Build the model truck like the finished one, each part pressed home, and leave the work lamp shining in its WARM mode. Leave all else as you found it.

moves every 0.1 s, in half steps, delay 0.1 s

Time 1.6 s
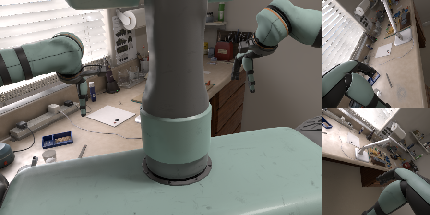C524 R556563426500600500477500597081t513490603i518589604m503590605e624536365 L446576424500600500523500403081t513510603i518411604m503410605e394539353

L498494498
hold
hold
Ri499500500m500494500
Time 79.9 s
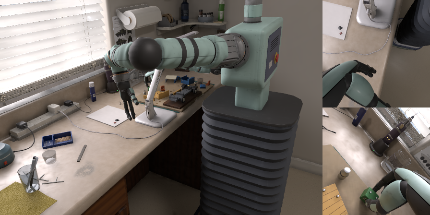C524 R482639622499600501412499548009t513524604i513553605m505537559e577610614 L474606476539557428527418450081t513510603i518411604m503410605e492542431

R542464474506504514500m500500497
R568460458510506521500
R587458450509506522500
R597458451506504520500m500500498
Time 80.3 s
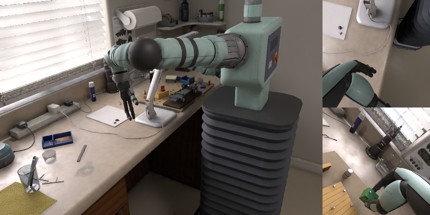C524 R492632616487599506415486551009t513524604i514553605m505537556e590619610 L474606476539557428527418450081t513510603i518411604m503410605e492542431

R601462458504502513500
R603466465e569528477
R604472472497500492500t502515495i501487495m500501498
R606478479491500483500
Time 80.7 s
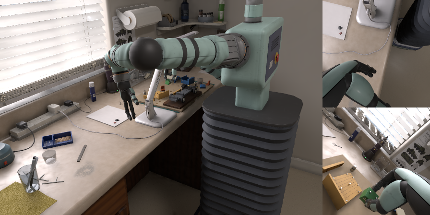C524 R514624607479597509417478551009t513524604i514553605m505537555e605626604 L475606476539557428527418450081t513510603i518411604m503410605e491542432

R600490482490504476500e527522443
R590502484490506473500e519514457
R561518489493506479500e521508481
R531528497496504487500
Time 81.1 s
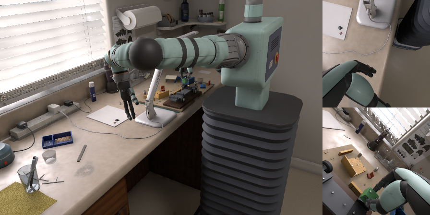C524 R535623603495600502416495555009t513524604i513553605m505538553e612629596 L474606476539557428527418450081t513510603i518411604m503410605e491542432

R513520501
R504506501500500497500
hold
hold
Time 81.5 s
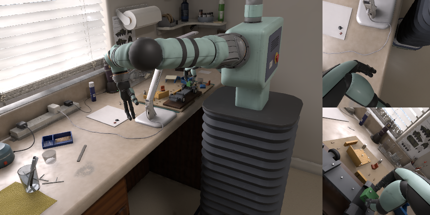C524 R537627602499600501417499556009t513524604i513553605m505538553e614630596 L474606476539557428527418450081t513510603i518411604m503410605e491543432

R503502500500498500500
R501506501501496501500
R501506501501496501500t500513496
R503506500
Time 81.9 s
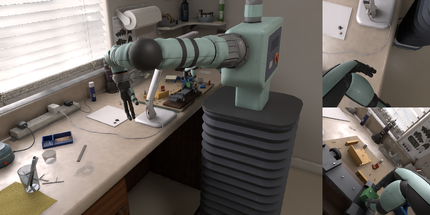C524 R537628602499600501416499554009t513524604i513553605m505538553e615629598 L474606476539557428527418450081t513510603i518411604m503410605e491542432

R503508500
R501508501
hold
hold
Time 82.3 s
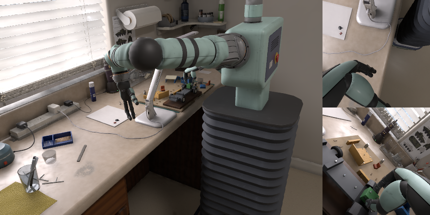C524 R537630602499600501416498554009t513524604i513553605m505538553e617629599 L474606476539557428527418450081t513510603i518411604m503410605e491542432

R503506500t502517494i503483494
R503512500t503527489i505473488
R504514501t504531485i506469484
R504518501t504531485
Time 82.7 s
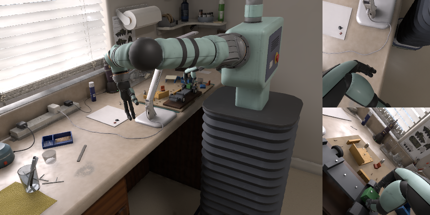C524 R537630602499600502416498554008t512525603i513553605m505538553e618628600 L475606476539557428527418450081t513510603i518411604m503410605e491543432

R501518501i506468483
Rt504530486
hold
hold
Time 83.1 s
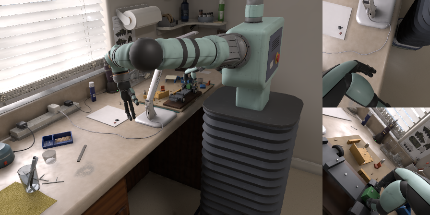C524 R537631602498600502416497554008t512526603i513553605m505538553e618628600 L475606476539557428527418450081t513510603i518411604m503410605e491543432

R503504503
R503494503
hold
Rt503524490i504475489
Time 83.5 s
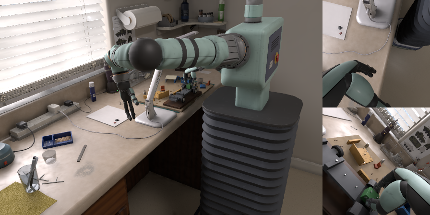C524 R537630602499600501416498554008t513525604i513553605m505538553e617629599 L474606476539557428527418450081t513510603i518411604m503410605e491543432

R503496500t501509498i501491498
Rt499500500i500501500
Rt500499500i500501500
Rt500499499i500502499
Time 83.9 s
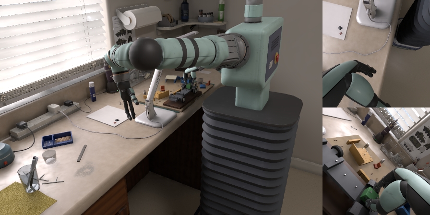C524 R537630602499600501416498554011t513523604i513555606m505538553e617629599 L474606476539557428527418450081t513510603i518411604m503410605e491542432

Rt500498500i500502500
Rt500498500i500503500
Rt500498500i500502500
R503494500m500499503
R501484499t500499500m500499506
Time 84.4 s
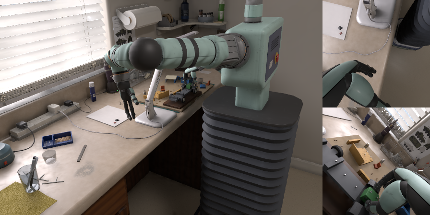C524 R537630602499600501416498554015t512521604i513558605m505537554e617629599 L474606476539557428527418450081t513510603i518411604m503410605e491542432

R496470499500500503500t500501501i499498500m500499509
R477462492502500507500t500503501i499496500e460498498
R456462488503500511500e449494504
R439480488506506508500t500501500i500499500e443492504
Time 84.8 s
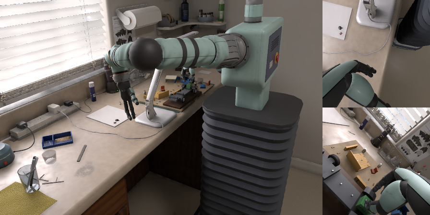C524 R533624601495600502416495554012t512522605i513556605m505536562e611629597 L475606476539557428527418450081t513510603i518411604m503410605e491542432

R429504490507512504500t501510498i502491498m500500499e440486517
R421522487503520500500t500502500i500498500m500501500e433478527
R415532485499524496500t501508498i501492498m500500499e421470527
R419530483493524493500t502517494i503484494m500500498e420466517
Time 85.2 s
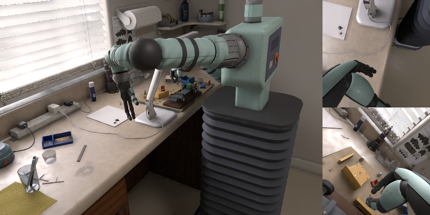C524 R515626598495600506423492563004t513527604i513551605m505537562e597626600 L474606476539557428527418450081t513510603i518411604m503410605e491542432

R430528483490524493500t500498501i500503501m500500501e427466510
R452522487491516497500e451472514
R476518493494508500500e475480520
R493510499497504500500i498504501e490488516
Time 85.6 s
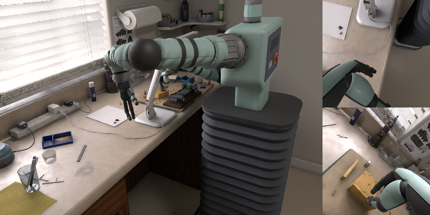C524 R501633595500600501433500574005t513527604i514552605m505537563e581618604 L474606476539557428527418450081t513510603i518411604m503410605e492542432

Ri499501500
R504498501
hold
R503500500
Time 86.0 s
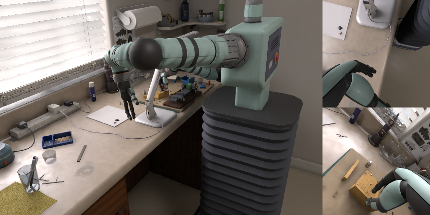C524 R501633595500600500433500574007t513526605i513553605m506537563e581618605 L475606476539557428527418450081t513510603i518411604m503410605e492542432

R503510500
R504520499
R506518500
R504510501499500501500t500504500i500498500
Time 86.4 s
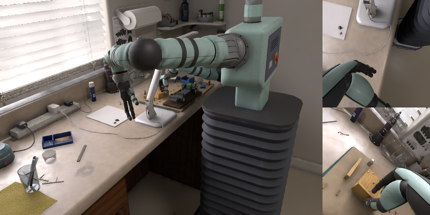C524 R501637594500600500433500574007t513526605i513553605m506537563e582618605 L474606476539557428527418450081t513510603i518411604m503410605e492542432

Rt500506500i501495500
Rt500506500
Rt500506500i501495500
Rt500506499i500495500
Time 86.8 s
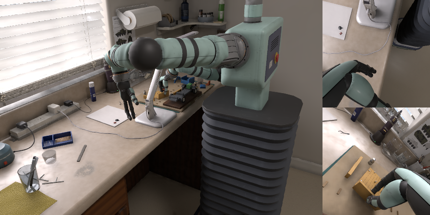C524 R501638595500600500433500574000t513532605i514548605m506537563e582618606 L474606476539557428527418450081t513510603i518411604m503410605e492542432

R503498500i500495500
Rt500503499i500498499
Rt500506498i501494497m500500498
Rt501511496i502490495m500500497
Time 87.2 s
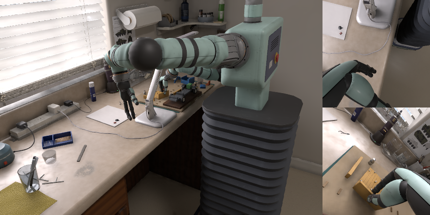C524 R501638594500600500433500574000t513533605i513547606m506537563e582618606 L474606476539557428527418450081t513510603i518411604m503410605e492542432

Rt501512496i502489496
R503494500t501511496i502490496m500500497
R503482500m500500497
R501470501500498500500e487490507
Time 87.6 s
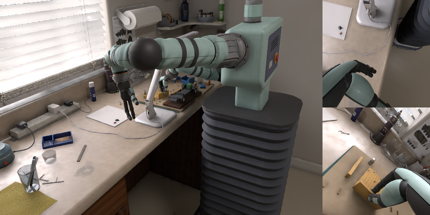C524 R501637594500600500433500574000t513535604i514546605m506537559e582618606 L474606476539557428527418450081t513510603i518411604m503410605e492542432

R503464500501490501500m500500497e491484521
R506460500501478504500e501484531
R511460497503460508500e519480555
R518462493504444513500m500500498e534470574
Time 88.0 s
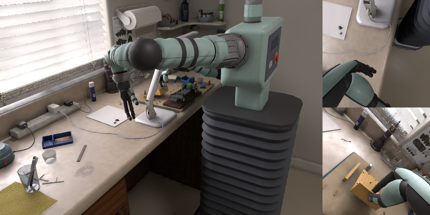C524 R502629594496600501421496561000t512535604i514547605m506537556e583614613 L474606476539557428527418450081t513510603i518411604m503410605e492542432

R528460488503434514500e546466583
R536460485505432515500e551464577
R543462481505432515500t502509497m500501498
R549464478506432514500
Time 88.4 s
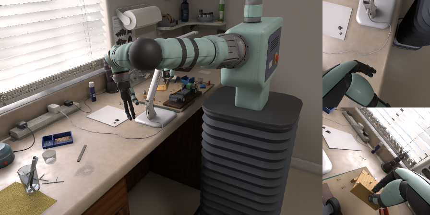C524 R507622591486599501403486522000t512535604i514547605m506537554e591609626 L475606476539557428527418450081t513510603i518411604m503410605e492542432

R553472476506432514500
R553482476502430513500
R549492481499430510500
R542500488499430507500
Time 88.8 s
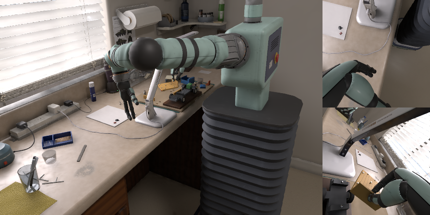C524 R518617586477597495408477470000t513535604i514547605m506538553e604600638 L475606476539557428527418450081t513510603i518411604m503410605e492542431

R532506495496432504500e526450531
R521508498493440502500
R511510500493456502500
R504510501496474501500
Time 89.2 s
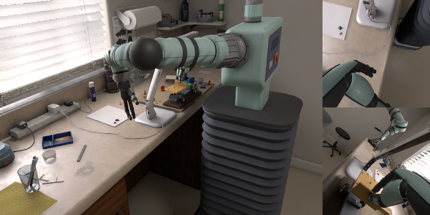C524 R524619584480596482432473432000t513535604i514547605m506538553e611590645 L475606476539557428527418450081t513510603i518411604m503410605e491542432

R503504500497488500500
hold
hold
R503498500500500500500
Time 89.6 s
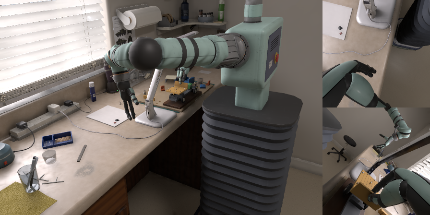C524 R525620584482596479438472427000t513535604i514547605m506538553e610589645 L474606476539557428527418450081t513510603i518411604m503410605e492542432

hold
R503500500
R503506503504502496500
R501514504505504491500
R503514503
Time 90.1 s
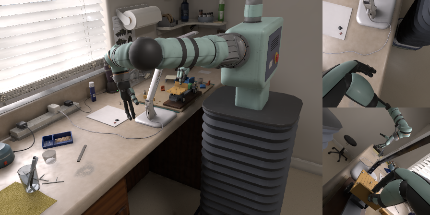C524 R525621584483596480437474427000t513535604i514547605m506538553e610589645 L474606476539557428527418450081t513510603i518411604m503410605e492542432

R503510500
R503508500
R503506500
R501502501
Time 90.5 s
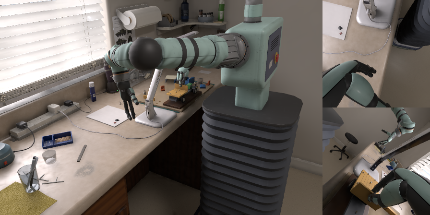C524 R525625585485597481436476427000t513535604i514547605m506538553e609590644 L474606476539557428527418450081t513510603i518411604m503410605e492542432

hold
R503498500t503509497i501489496
R506500497
R504500499
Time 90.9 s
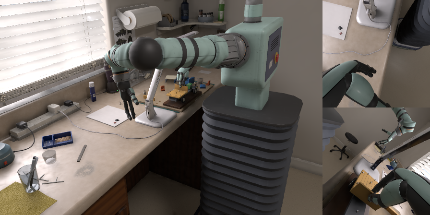C524 R525625585485597481436476427000t513535604i514547605m506538553e610591644 L474606476539557428527418450081t513510603i518411604m503410605e492542432

R500500500
hold
hold
Rt502507498i501492497
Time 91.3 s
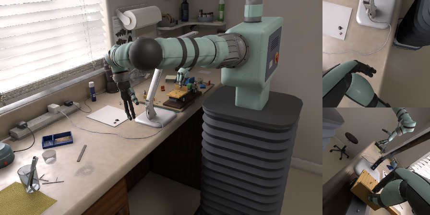C524 R525626585485597481436476427000t513535604i514547605m506538553e609591644 L475606476539557428527418450081t513510603i518411604m503410605e492542432

Rt501502499i501497499
Rt500499500i500501500
Rt500499500i500501500
Rt500498500i499502500
